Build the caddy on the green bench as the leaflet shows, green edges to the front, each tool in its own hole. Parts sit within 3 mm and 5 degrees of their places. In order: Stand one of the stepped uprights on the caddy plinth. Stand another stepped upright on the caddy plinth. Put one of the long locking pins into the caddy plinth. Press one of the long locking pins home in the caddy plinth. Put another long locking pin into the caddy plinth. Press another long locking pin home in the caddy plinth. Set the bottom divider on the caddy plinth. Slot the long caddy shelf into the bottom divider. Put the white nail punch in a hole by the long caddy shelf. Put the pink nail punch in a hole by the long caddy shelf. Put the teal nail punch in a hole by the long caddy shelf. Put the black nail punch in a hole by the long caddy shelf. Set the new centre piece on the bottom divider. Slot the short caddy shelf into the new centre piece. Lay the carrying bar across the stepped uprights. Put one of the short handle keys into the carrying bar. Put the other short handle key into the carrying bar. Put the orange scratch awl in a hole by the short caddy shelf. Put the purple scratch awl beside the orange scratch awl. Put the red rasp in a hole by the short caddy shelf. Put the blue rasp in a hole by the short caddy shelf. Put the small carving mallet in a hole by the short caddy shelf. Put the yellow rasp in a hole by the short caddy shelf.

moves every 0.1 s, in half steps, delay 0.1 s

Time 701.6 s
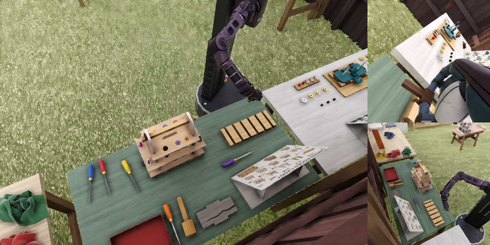C561 R603792451514598488591491540011t514522591i515554592m505537553r491535547l482535543e541718490

R451462478479530485500
R451462478478530487500
R451464478477530488500e446502558
R451464478477532488500e451504558
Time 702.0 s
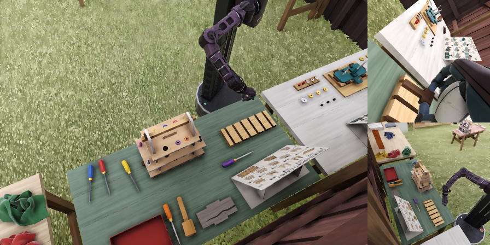C561 R593784446519593470597487521011t514522591i515554592m505537553r491535547l482535543e529717501

R451464478477532488500e456502556
R452462476476530490500e462500553
R452464476477530493500e468500551
R453464474476532495500e473498545
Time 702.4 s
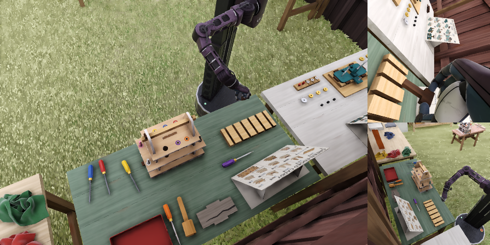C561 R582777440517586451598482503011t514522591i515554592m505537553r491535547l482535543e521717512

R453464477475532496500e477496542
R453464477474530498500
R454464475474530498500
R455464473473532500500
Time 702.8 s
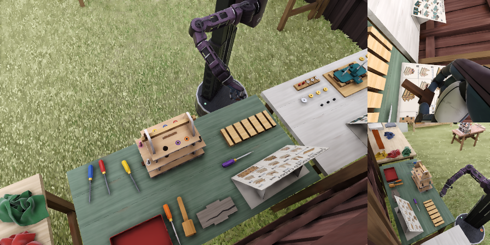C561 R571768434504574433596479483011t514522591i515554592m505537553r491535547l482535543e517716520

R455466473472532502500
R454466475474532503500
R455464473473530504500
R453464472475530505500
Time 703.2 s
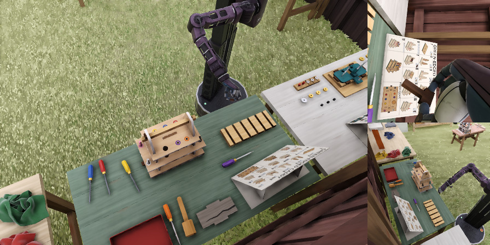C561 R562762429489562422592476468011t514522591i515554592m505537553r491535547l482535543e516711523

R453466472474532507500
R455466473476532508500
R456466471475532510500
R456466471477532511500
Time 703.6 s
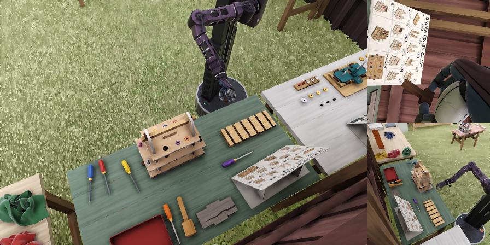C561 R551755423469548418585474453011t514522591i515554592m505537553r491535547l482535543e517706521

R455466469476532513500
R455466469478532513500
R455466469479532516500
R455468469479530516500
